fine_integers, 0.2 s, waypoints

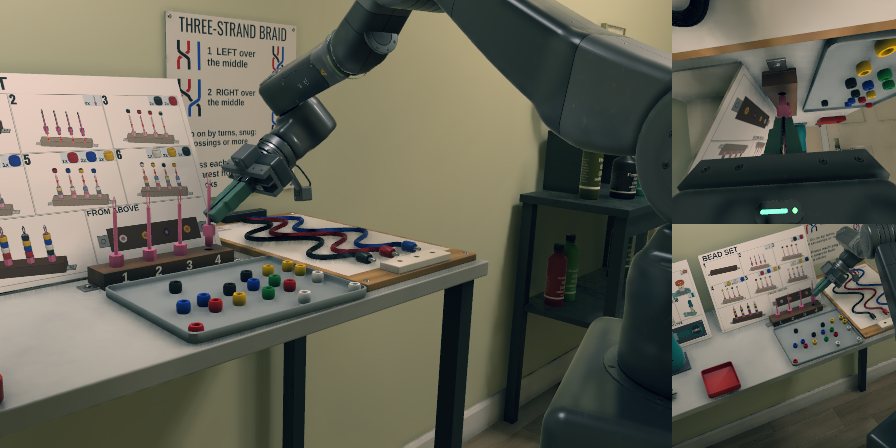R 725 -196 79, 26 76 -59, -95 32 0, 4. Camera 96 579 272, 47 -86 -20, -88 -48 3
72509,-19613,7918,-13357,18607,6782,365

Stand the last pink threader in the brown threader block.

72535,-19433,7920,-13360,18606,6781,0
